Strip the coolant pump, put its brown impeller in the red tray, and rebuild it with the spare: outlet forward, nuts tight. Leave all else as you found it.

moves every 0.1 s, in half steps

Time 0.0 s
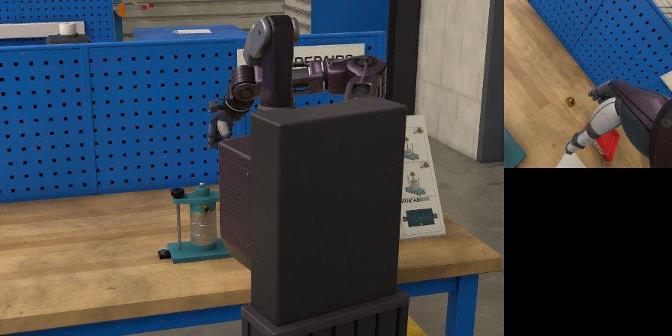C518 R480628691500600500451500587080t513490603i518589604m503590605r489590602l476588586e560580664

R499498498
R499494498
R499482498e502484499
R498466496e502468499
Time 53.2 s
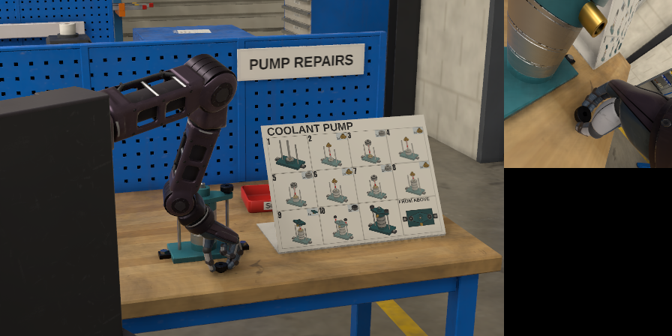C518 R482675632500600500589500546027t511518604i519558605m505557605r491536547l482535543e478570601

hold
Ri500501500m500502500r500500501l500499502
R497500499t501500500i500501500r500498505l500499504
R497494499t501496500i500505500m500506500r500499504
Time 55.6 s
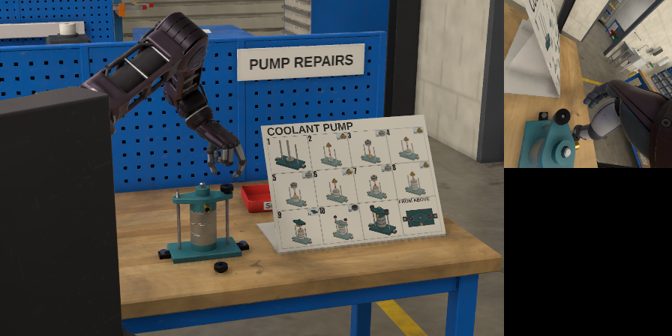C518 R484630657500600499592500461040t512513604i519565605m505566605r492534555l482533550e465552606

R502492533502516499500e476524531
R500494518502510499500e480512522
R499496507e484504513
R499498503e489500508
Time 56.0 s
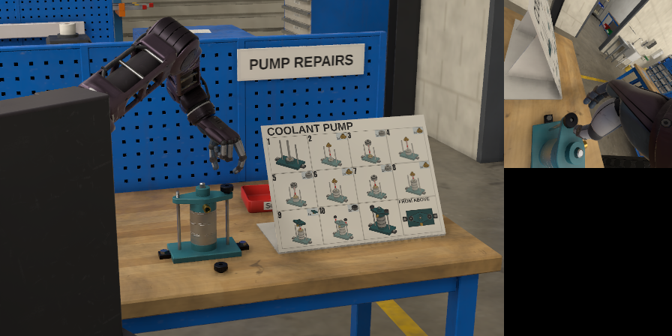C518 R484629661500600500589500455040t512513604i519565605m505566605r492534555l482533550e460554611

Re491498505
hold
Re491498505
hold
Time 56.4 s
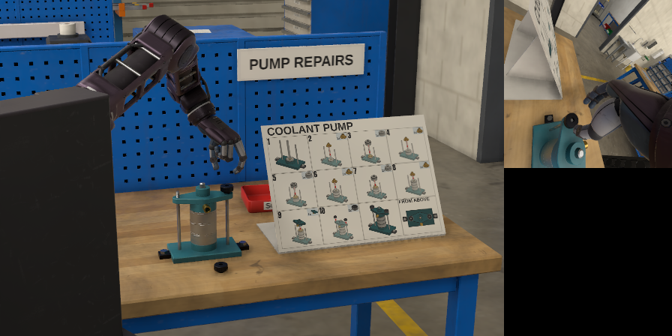C518 R485629661501600500589500455040t512513604i519565605m505566605r492534555l482533550e458553611

hold
hold
hold
R499512498e491506509
R497526499e483510516
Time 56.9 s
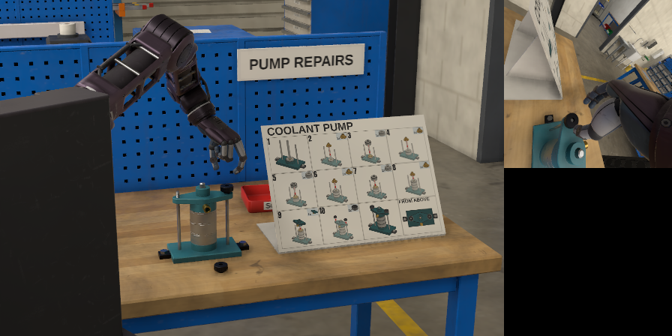C518 R484630661500600500589500455040t512513604i519565605m505566605r492534555l482533550e457553612

R497538499e481516519
R497542499t500506500i500495500m500495500e487524518
R499538498t500502500i500498500m500498500e491524514
R501528497501498502500t501509499i500496500m500497500r500500499l500500499e499518507
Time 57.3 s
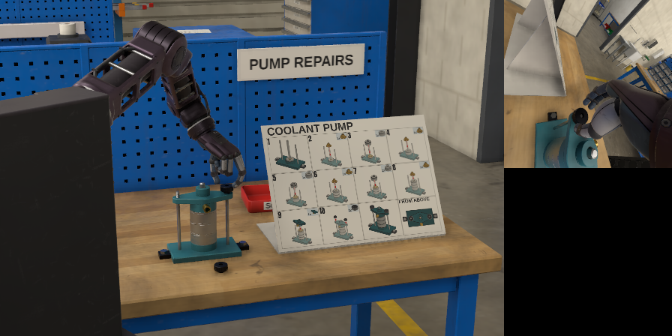C518 R484638662501600500589499455034t513516604i519562605m505563605r492534555l482533550e454557615

R499514498t500504500i500496500m500496500r500500501l500501500
R498504496500500500500r500500501l500500501
Rt500497500i500496500m500496500l500500501
Ri500496500m500496500
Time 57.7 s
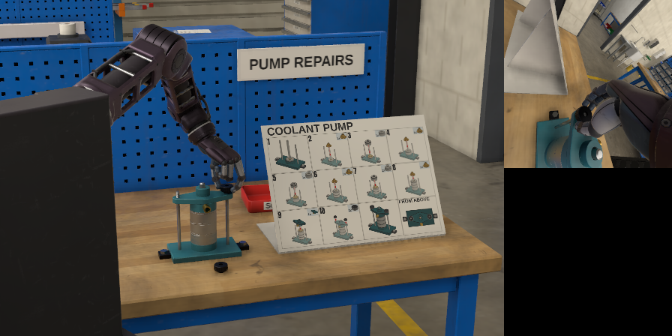C518 R484640662500600500590500456027t513519604i519559605m505559605r492534556l482533550e454558616

Rt500498500i500496500m500496500
Rt500509499i500498499m500498499r500500499l500500499
Rt501518496i499495498m500495497r500500497l501500498
Rt502523493i499492497m500492496
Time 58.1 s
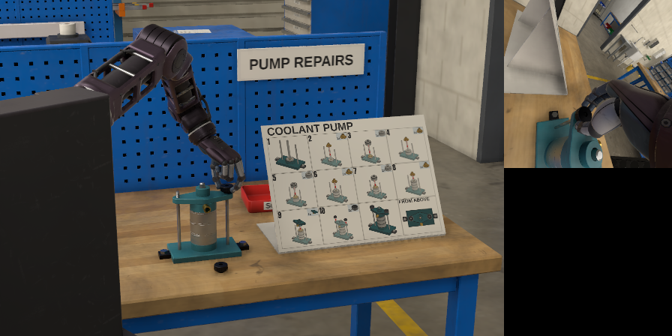C518 R484640662500600500590500456024t513520604i520557605m505557604r492534555l482533550e454558616

Rt502520494i499491498m499491497l501500498
R499498498500474500500i499489497m499490497r500500498l500500498
R500498500500430500500r500500498l500500498
R500498500500398500500t501519494r500500498l500500498e500442470
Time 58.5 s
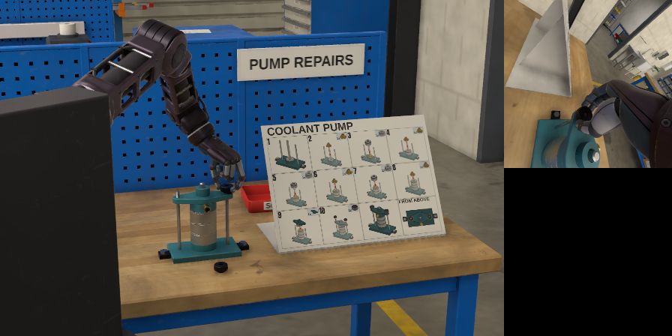C518 R484640662500600500595500468022t513521604i520556605m504557604r492534552l483533547e454554614

R500498500502386499500i499491498r500500498l500500498
R500498500502384499500
R500498500500384500500t502521494m501492497r500500498l500501498
R499496498500386500500
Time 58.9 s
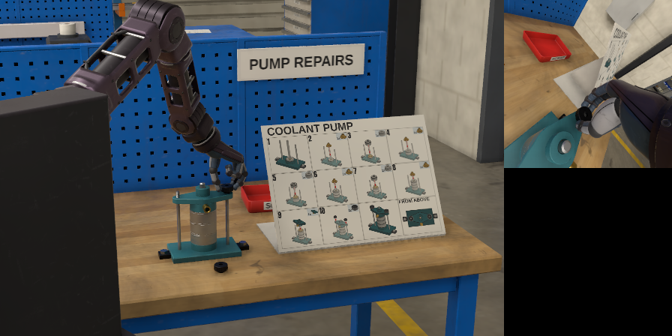C518 R484640662500600500583500556022t513521604i520555605m504556604r492533550l482533545e455544607

R499498498500386500500
R499498498500386500500t501520494r499501499l500501499
R499498498502384499500
R500500500502384499500t500518494m500492497l500501499
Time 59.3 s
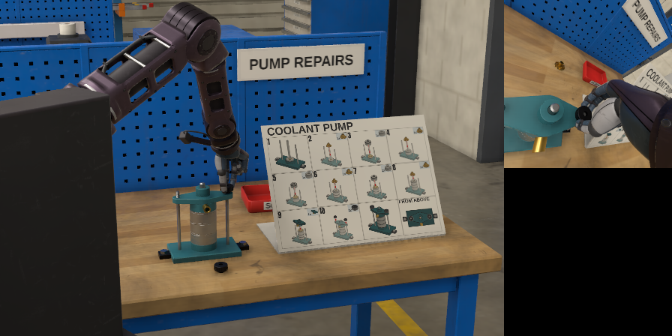C518 R484640662499600500515500599022t514521604i520556605m505557605r492534548l482535544e473547594

R500500500502384499500t500517495i498491497r500501499
R498498501502388499500m500492497
R498498501500394500500t500518494i498490497m500491497r500501499
R500498500500416500500t500509498i499495499m500495499
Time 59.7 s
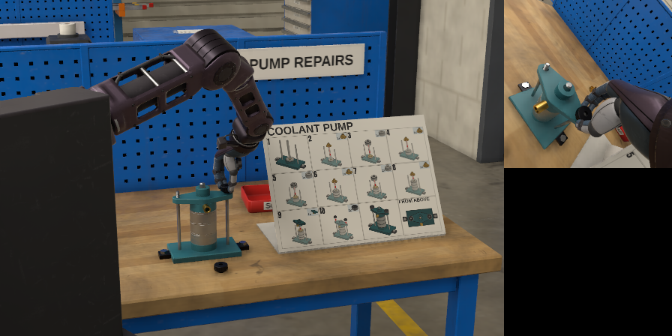C518 R484640661500600500439500579022t513522604i520556605m505557605r492535547l482535543e479560594

R500498500500450500500t501500500i501500500m500499500r500499501
R497498499502504499500t500498500i500502500m500502500r500499501
R497500499500564500500t499496500i500503500m500504500
R497498499500602500500i500503500
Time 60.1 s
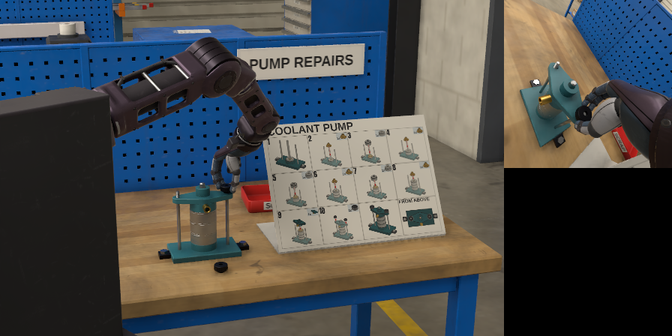C518 R484641662500600500437500578027t514519604i520559605m505559605r492534548l482535543e479560594

R497496499500616500500t500498500m500501500
R496498502500616500500i500501500r500500501l500500501
R496500502500616500500t500499500m500500499r500499502l500499503
R498500501499616498500m500501500r500499505l500499502
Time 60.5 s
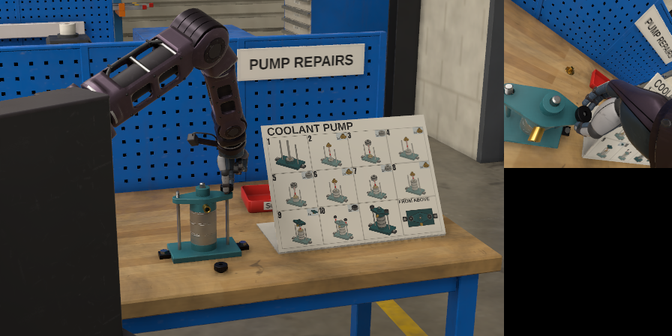C518 R484640662499600500515500599031t513517604i520561605m505561605r492534549l482535544e473547594

R499498498499616498500t499500500r500500504l500498504
R497498499499610498500r500500503l500500503
R496500502502600499500r500500502e411502563
R496500502502596499500t500505500i500495500m500495500r500500503l501500503e458520540
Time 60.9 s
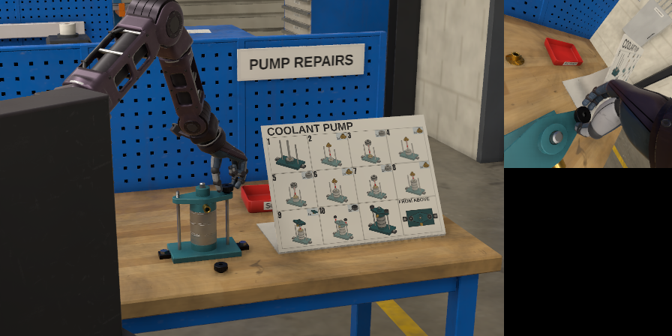C518 R485640662500600500581500558032t513517604i520561605m505562605r492533553l482534548e452543609

R499500498500602500500t500500501l501499502
R500500496498610501500i500495500m500495500
R496500497499616503500t500504499i499499499m500500499
R495500498501600502500t501512497i499497499m500498499r500500498l500500499
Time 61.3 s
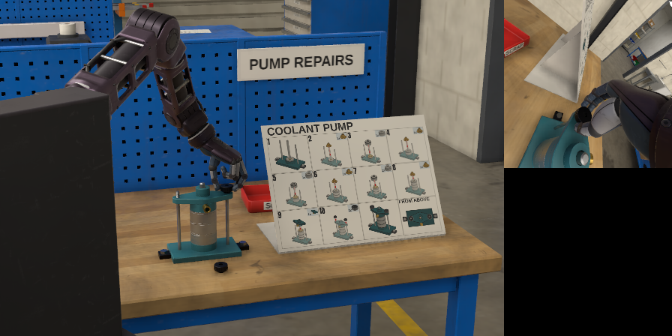C518 R485640662500600500600500496027t512517605i520556605m505557605r492534556l482533550e452551614

R496500497500524500500t502520494i499493497m500494497l500500498
R499498498499438498500t502520494i499490498m500490497r500500497e495468487
R501496497500392500500t503520494i499489497m500489496l501500498
R501496497500384500500t502520494r500500498l501500498
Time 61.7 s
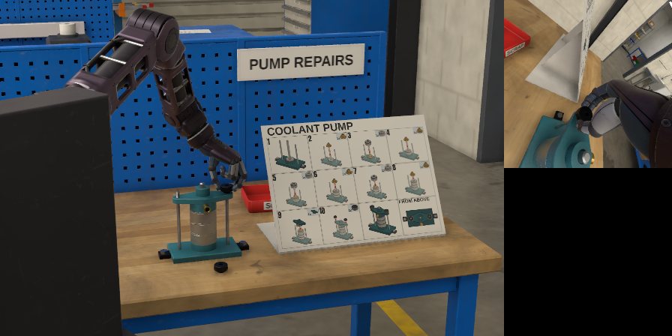C518 R484640662500600500600500507022t513521604i520555605m505557605r492533553l482533548e451548613

R502498499502392499500i498491497r500500498
R499496498500400500500m499491497r500500498l500500498
R499496498498400501500
R501498497500392500500t500521493r500500498l500500498
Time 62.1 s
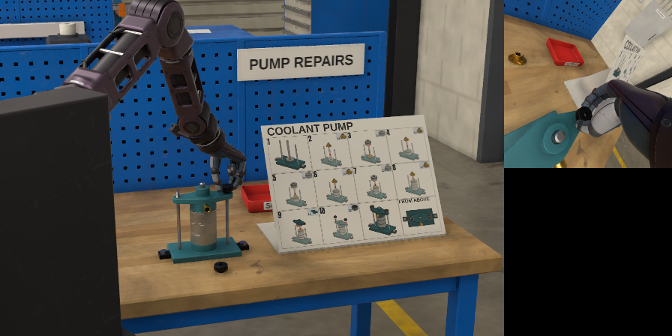C518 R484640662500600499568501573022t514521604i519555605m505556605r492533551l482533546e457543605

R501498497502386499500
R501498497502382499500
R500498500502382499500i499490497r500501498l500501499
R500498500502384499500
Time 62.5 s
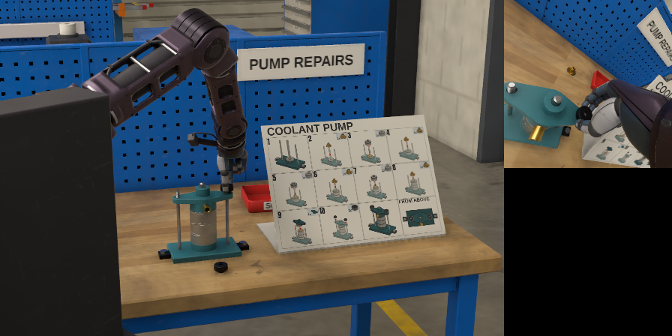C518 R484640662500600500492500600022t514522604i519556605m504557605r492533549l482533544e476550592

R500498500502388499500t499520494l500501499
R500498500500394500500t499519494
R500498500500418500500t499509498i499495499m500496499
R500498500502454499500t501500500i500501500m500499500
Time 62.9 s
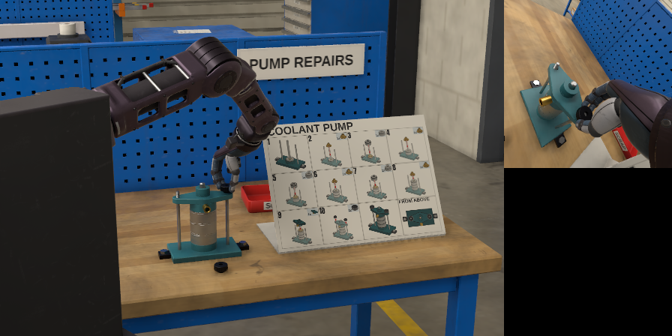C518 R484640661500600499428500569022t513522604i520556605m504557605r492534548l482534543e480563595

R500498500502510499500t501497500i500502500m500502500
R498498501500568500500t500496500i500503500m500503500
R498498501500604500500
R498496501500616500500
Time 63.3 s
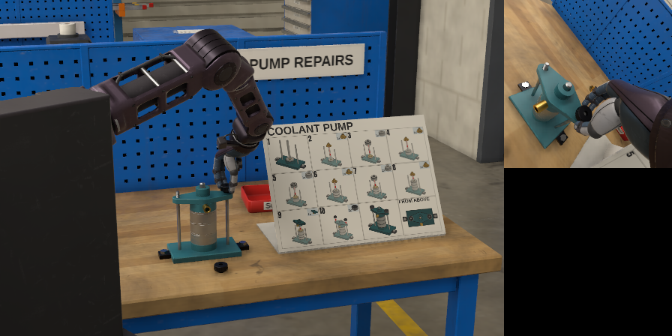C518 R484640662500600500456500590029t514518604i520560605m504560605r492534548l482534543e479556592

R497498499500616500500r500500502l500500501
R497498499500618500500t499499500i500501500m501501500r500500503l500500503
R498498501502612499500r500499503l500499502
R498498501501606497500r500500505l501498503
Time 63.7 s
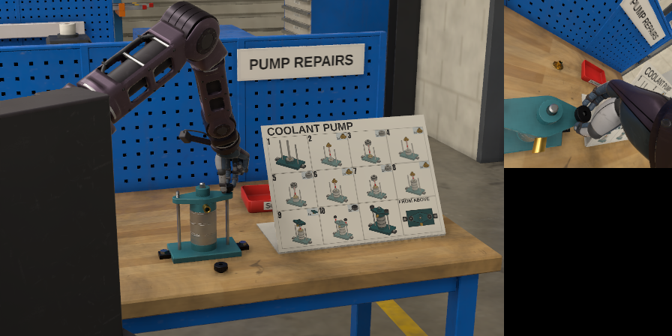C518 R485640661499600500537500593031t513517604i520561605m505561605r492534550l482534545e468545597

R497500499499596498500l500498503e380482582
R496502497499582498500l500499502
R496500502502570499500r499500502l500500502e401510561
R498498501502566499500t499503500i500497500m500496500l500501502e460516530
